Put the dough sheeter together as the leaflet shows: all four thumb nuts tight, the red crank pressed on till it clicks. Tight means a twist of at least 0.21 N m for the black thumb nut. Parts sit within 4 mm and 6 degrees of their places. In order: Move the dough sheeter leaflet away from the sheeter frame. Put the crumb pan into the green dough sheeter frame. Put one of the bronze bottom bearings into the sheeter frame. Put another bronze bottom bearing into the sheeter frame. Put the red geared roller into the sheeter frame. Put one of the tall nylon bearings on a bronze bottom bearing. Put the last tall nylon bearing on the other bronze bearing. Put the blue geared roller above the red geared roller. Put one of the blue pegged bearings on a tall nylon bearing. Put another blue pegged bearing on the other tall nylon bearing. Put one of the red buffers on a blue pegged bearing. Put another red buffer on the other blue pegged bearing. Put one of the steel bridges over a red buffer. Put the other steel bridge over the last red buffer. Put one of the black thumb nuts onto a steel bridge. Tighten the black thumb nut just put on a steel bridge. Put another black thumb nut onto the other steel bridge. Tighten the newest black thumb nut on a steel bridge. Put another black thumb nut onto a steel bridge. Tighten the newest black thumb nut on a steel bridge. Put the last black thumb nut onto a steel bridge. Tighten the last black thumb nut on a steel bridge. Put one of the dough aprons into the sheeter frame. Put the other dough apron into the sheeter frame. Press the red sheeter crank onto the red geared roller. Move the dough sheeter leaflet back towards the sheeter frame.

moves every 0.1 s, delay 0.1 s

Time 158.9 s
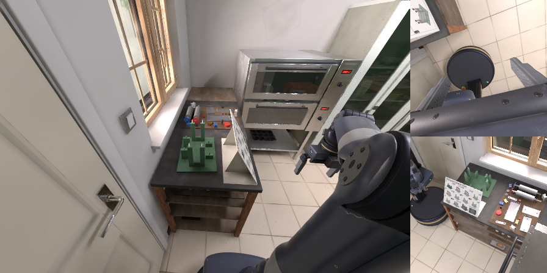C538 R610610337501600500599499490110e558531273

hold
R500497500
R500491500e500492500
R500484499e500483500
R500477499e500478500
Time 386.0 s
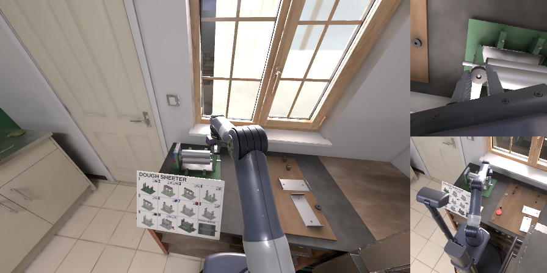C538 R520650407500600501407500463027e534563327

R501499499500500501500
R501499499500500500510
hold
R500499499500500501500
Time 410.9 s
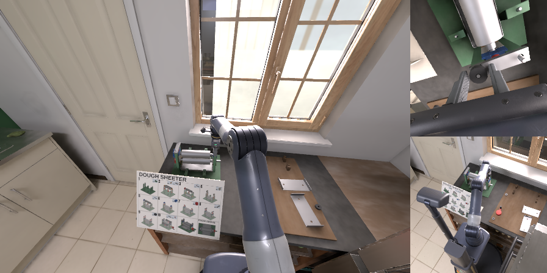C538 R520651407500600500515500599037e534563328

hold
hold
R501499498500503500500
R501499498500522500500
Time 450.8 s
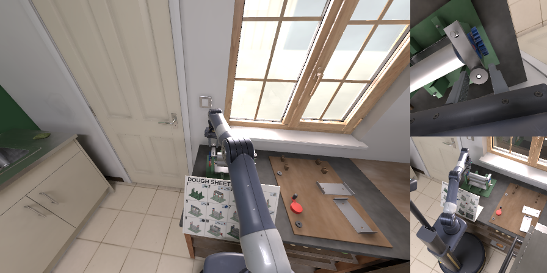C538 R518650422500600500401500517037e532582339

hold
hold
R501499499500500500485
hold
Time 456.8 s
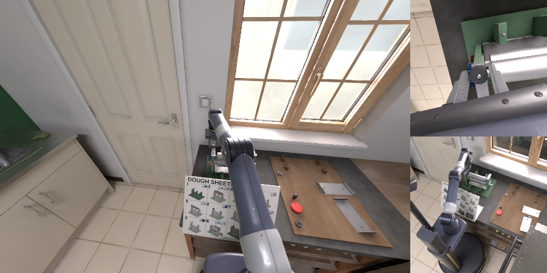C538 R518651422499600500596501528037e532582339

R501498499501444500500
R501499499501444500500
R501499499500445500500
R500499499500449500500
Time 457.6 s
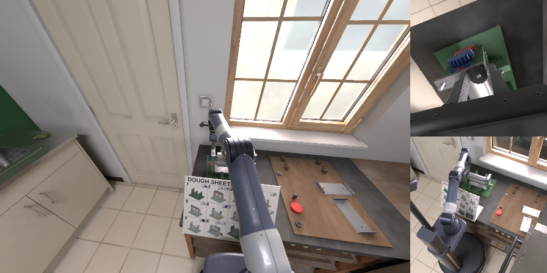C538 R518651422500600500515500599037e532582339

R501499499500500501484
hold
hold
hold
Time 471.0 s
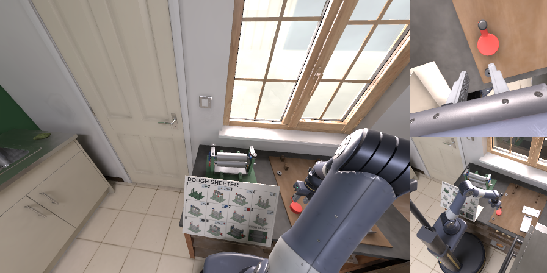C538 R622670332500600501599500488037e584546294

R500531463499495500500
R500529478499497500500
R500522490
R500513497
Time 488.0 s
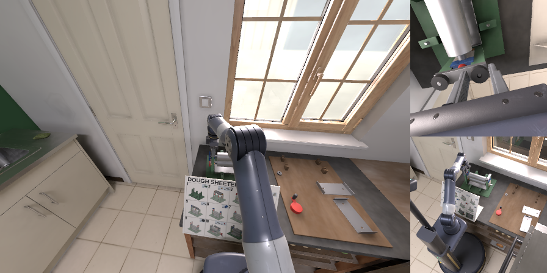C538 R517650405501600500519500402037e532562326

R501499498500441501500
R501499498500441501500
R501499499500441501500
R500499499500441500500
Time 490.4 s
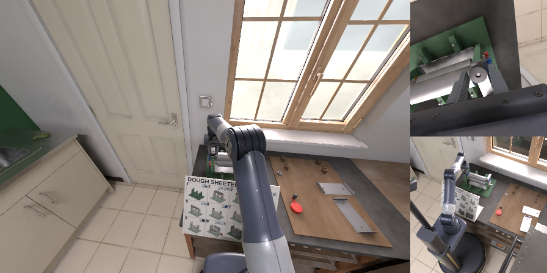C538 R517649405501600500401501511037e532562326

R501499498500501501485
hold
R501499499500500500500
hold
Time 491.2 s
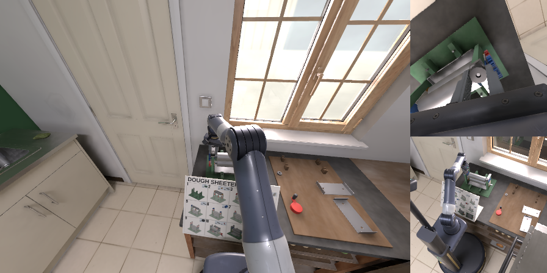C538 R517650404500600500415500553027e532562326

R500499499500554499500
R500499499500555499500
R500499499500555500500
R500499500500555500500
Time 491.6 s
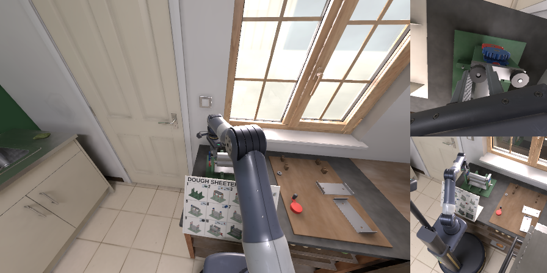C538 R517650404500600500481500598027e532562326

R500499500500555500500
R500499500501554500500
R500499500501554499500
R500499501500554499500
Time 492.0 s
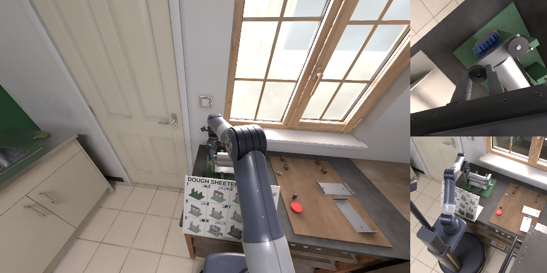C538 R517650404500600500559500581027e532562326

R500499501500555500500
R500499501501554500500
R500499501501554499500
R500499501501555499500
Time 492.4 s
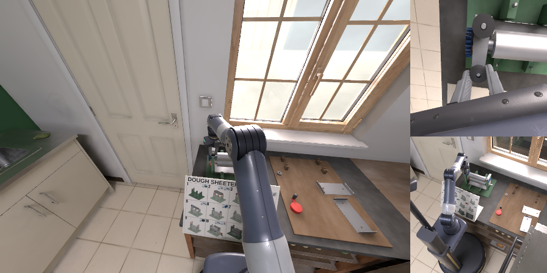C538 R517650404500600499599500512027e532562327

R501499501501555499500
R501499501501554499500
R501499501501554499500
R501499501500554499500
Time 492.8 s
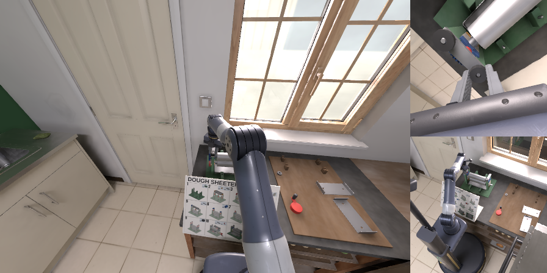C538 R517650404500600500576500435027e532562326

R501499501500554499500
R502499501500555499500
R502499501500555499500
R502499500501554499500
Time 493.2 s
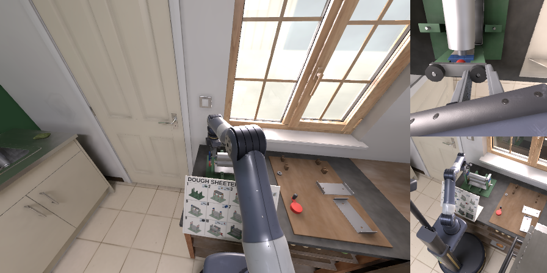C538 R517650404500600500504500400027e532562327

R502499500501554499500
R502499500500554499500
R502499500500555499500
R502499500500555499500
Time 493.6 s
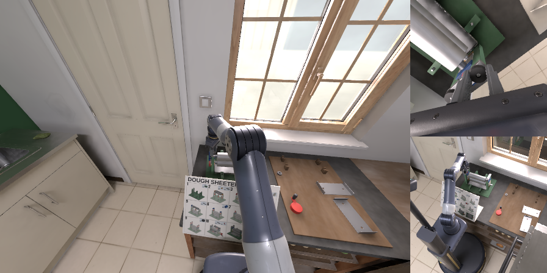C538 R517650404500600500430500429027e532562327

R502499499500543499500
R501499499500520499500
R501499499500505499500
hold
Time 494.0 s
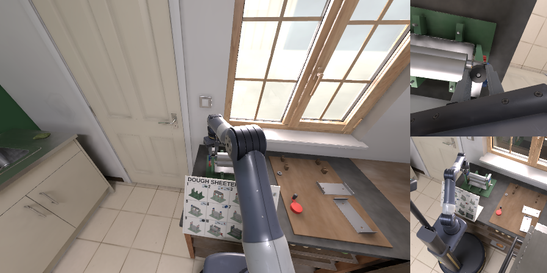C538 R517650404500600500408500461027e532562327

hold
R501499499501500500510
hold
R501499499500500499500
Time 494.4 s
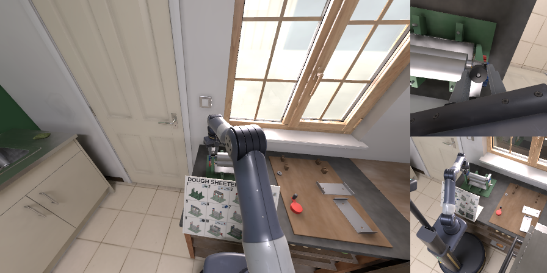C538 R517650404500600500408500461037e532562326

hold
R501499499500486500500
R501499499500463501500
R501499499500447501500
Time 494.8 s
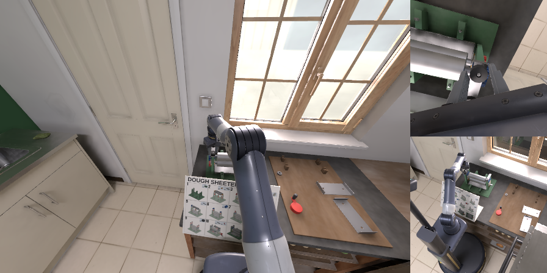C538 R517650405500600500421500438037e532562326

R501499498500443500500
R501499498500441500500
R500499499500441501500
R501499499500442501500
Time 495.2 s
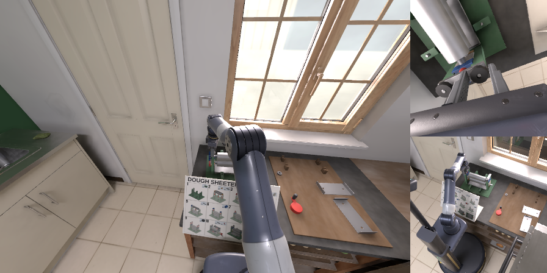C538 R517650404500600500497500400037e532562327

R501499499500442500500
R501499499500442500500
R500499499500441501500
R501499499500441501500
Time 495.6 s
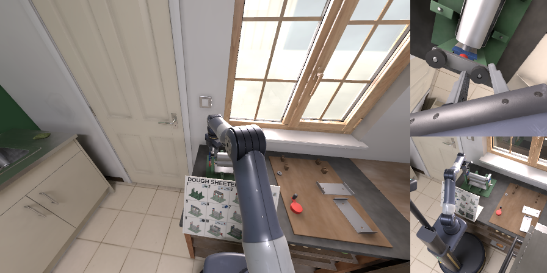C538 R517650405500600500575500434037e532562327

R501499498500441500500
R501499498500442500500
R500499499500442501500
R501499499500441501500
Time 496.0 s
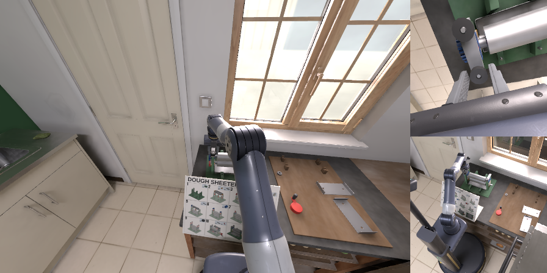C538 R517650404500600500599500517037e532562326

R501499499500442500500
R501499499500442500500
R500499499500442500500
R501499499500441501500
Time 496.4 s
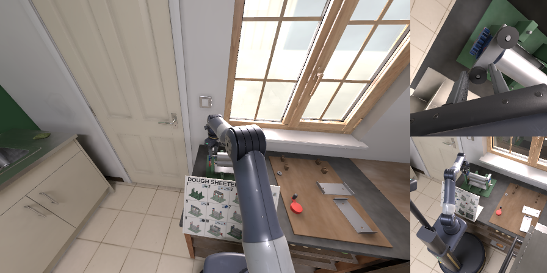C538 R517650405501600500550500587037e532562327

R501499499500441501500
R501499498500442500500
R501499498500441500500
R501498499500441501500
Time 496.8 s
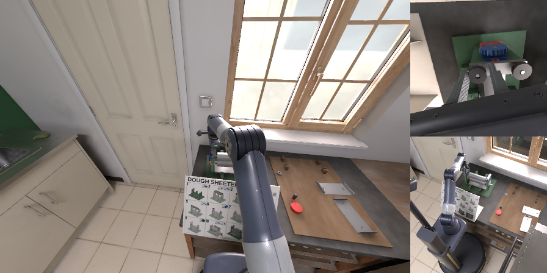C538 R517650404501600500464501593037e532562327

R501499499500442501500
R500499499501442500500
R500499499501441500500
R501499499500454501500
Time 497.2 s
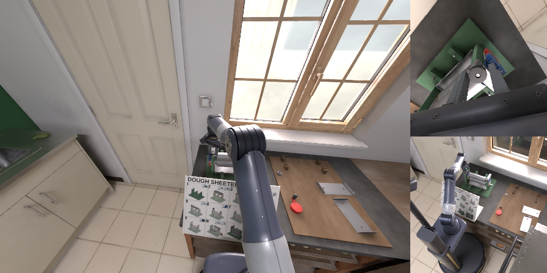C538 R517650405501600500405501531037e532562326

R501499499500478501500
R501499499500494500500
hold
hold
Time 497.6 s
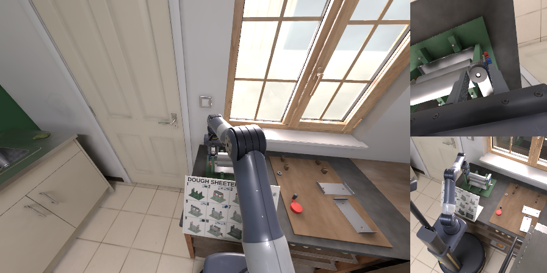C538 R517650405501600500401501512037e532562327

R501499498500500500485
hold
hold
hold
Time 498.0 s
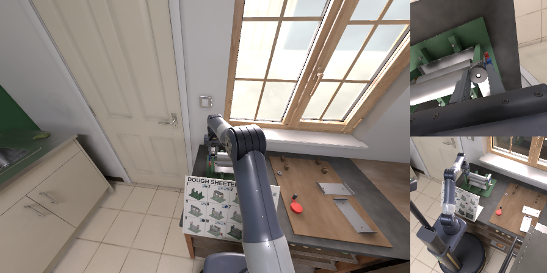C538 R517650404501600500401501512029e532562326

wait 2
R501499499500513500500
R501499499500535500500
R501499499501549500500
R500499499501553500500
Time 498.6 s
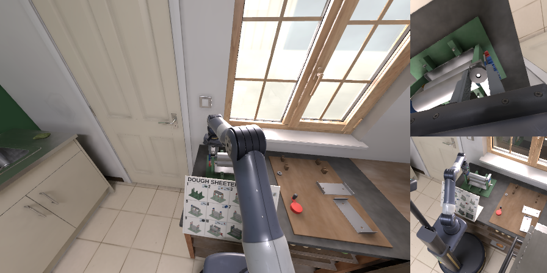C538 R517650404500600500410500544029e532562326

R500499499500555499500
R500499499500555500500
R500499500500555500500
R500499500500554500500
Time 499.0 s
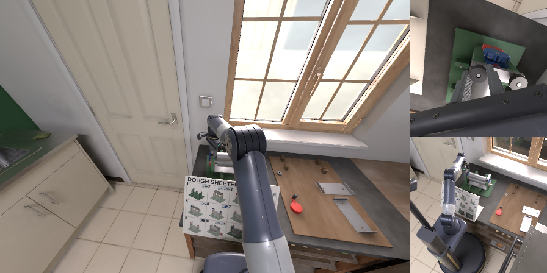C538 R517650404500600500471500596029e532562327

R500499500500554500500
R500499500500554499500
R500499500500555499500
R500499501501555500500
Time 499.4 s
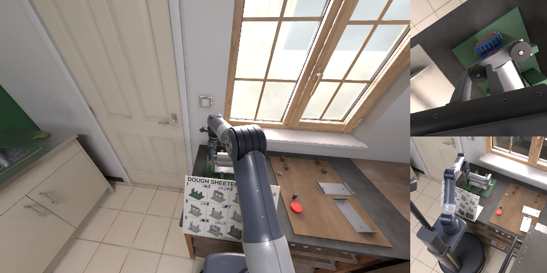C538 R517650404501600500551500586029e532562327

R500499501501554500500
R500499501501555500500
R500499501501555500500
R500499501501555499500
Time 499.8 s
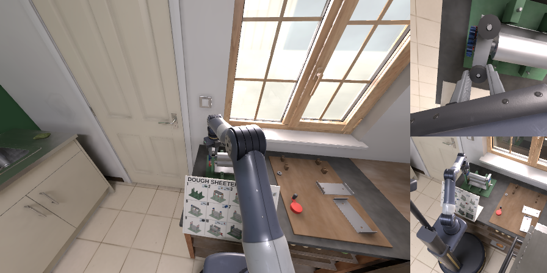C538 R517650404500600499598500521029e532562327

R501499501501554499500
R501499501501554500500
R501499501501554500500
R501499501501554499500
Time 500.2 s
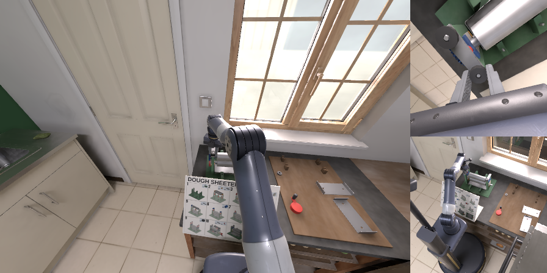C538 R517650404500600500582500443029e532562327

R501499501501555499500
R501499501501555499500
R501499500501555500500
R501499500501554500500
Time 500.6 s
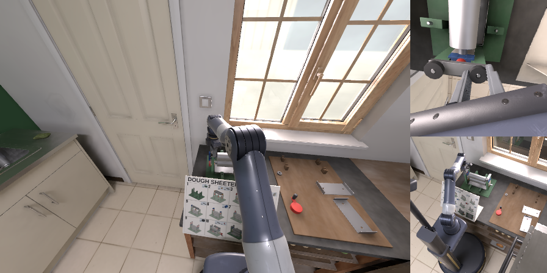C538 R517650404500600500514500401029e532562327

R501499500500555500500
R501499500500555499500
R501499500500555499500
R501499500501555500500
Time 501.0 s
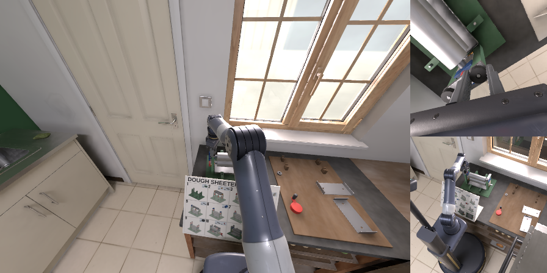C538 R517650404501600500437500423029e532562327

R501499500501542500500
R501499500500520500500
hold
hold
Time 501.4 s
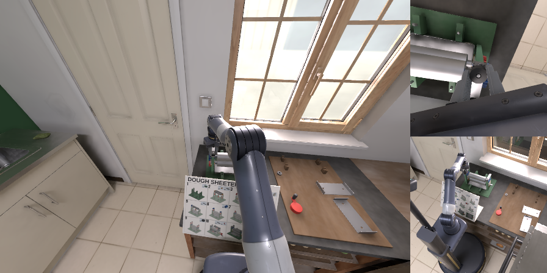C538 R517650404500600500408500461029e532562327

R501499500501500500510
R501499500501500500508
R501499499
hold
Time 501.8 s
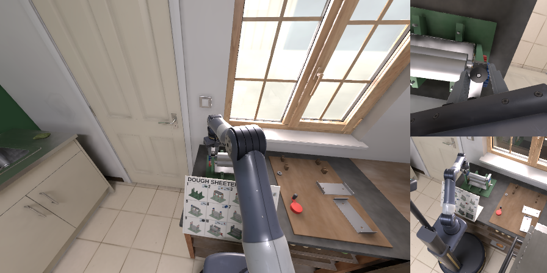C538 R517650405500600500408500462037e532562326

R501499498500496500500
R501499499500475500500
R501499499500453500500
R500499499500444500500
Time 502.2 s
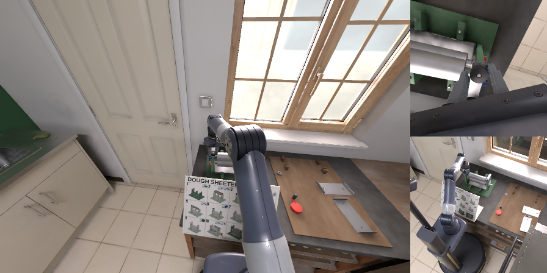C538 R517650405500600500421500439037e532562327

R500499498500442500500
R501499498500441501500
R501499499500441501500
R501499499500442500500
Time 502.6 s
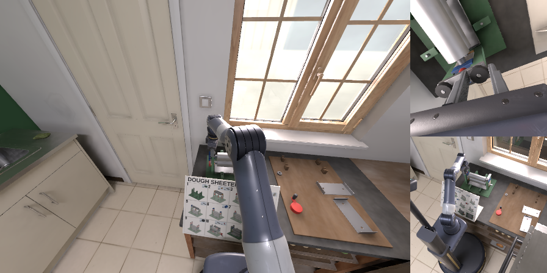C538 R517650404500600500497500400037e532562326

R501499499500442500500
R501499499500441500500
R501499499500441501500
R500499498500442501500
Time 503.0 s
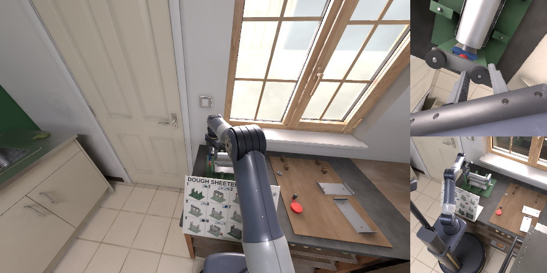C538 R517650405501600500575500434037e532562326

R501499499500441500500
R501499499500441500500
R501499499500441500500
R501499499500441500500
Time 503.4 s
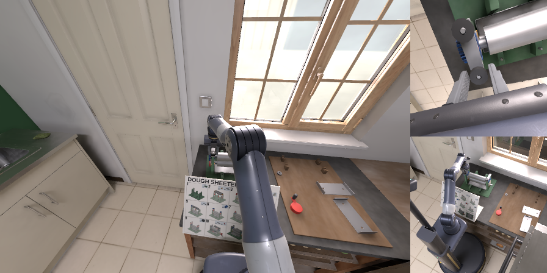C538 R517650405500600500599500516037e532562326

R500499499500442500500
R500499498500441500500
R501498498500441500500
R501498499500441501500
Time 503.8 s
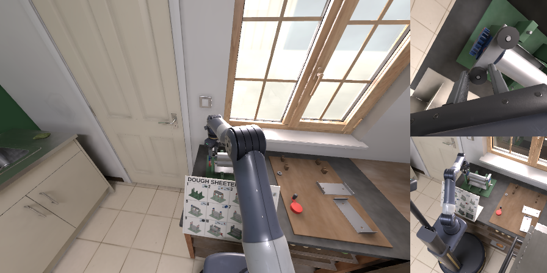C538 R517650404501600500550499587037e532562326

R501499499500442501500
R501500499500442500500
R501499499500441500500
R500499499500441500500
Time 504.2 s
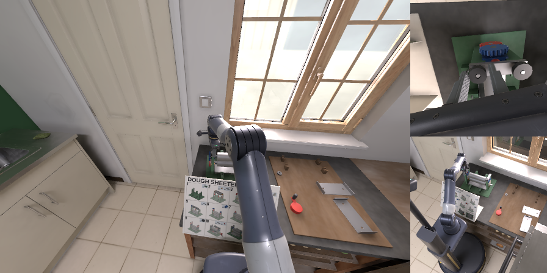C538 R517650405500600500464500593037e532562327

R501499499500442500500
R501499498500441501500
R501499499500446501500
R501499499500466500500
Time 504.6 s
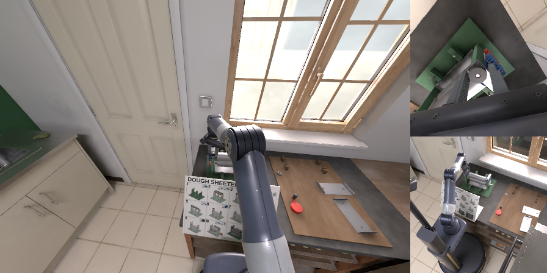C538 R517650404500600500405500532037e532562327

hold
hold
hold
R501498499500500500486
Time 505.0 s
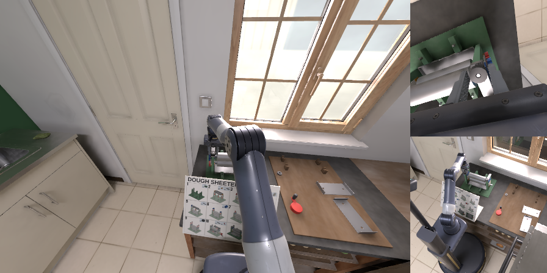C538 R517650404501600500401501513037e532562327

hold
hold
hold
R501499498501512500500
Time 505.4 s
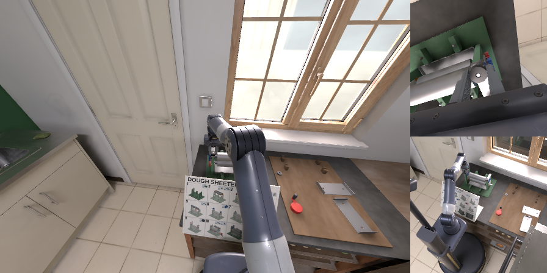C538 R517650405501600500401501513029e532562327

R501499498501534500500
R500499498500549500500
R500499499500554500500
R500499499500554500500
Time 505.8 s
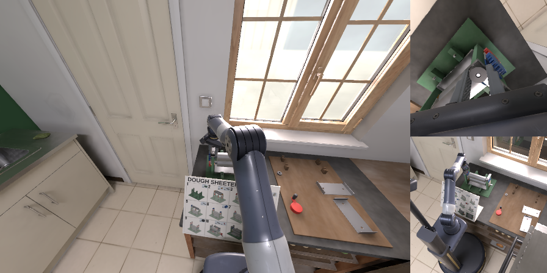C538 R517650404501600500427500569029e532562326

R500499499500555500500
R500499499500555500500
R499500499500555500500
R499500500500555500500
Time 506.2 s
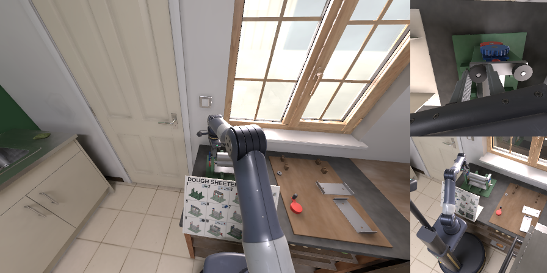C538 R517650404500600500501500600029e532562326

R499500500500555500500
R499500500500555500500
R499500501500554500500
R500500501500554500500
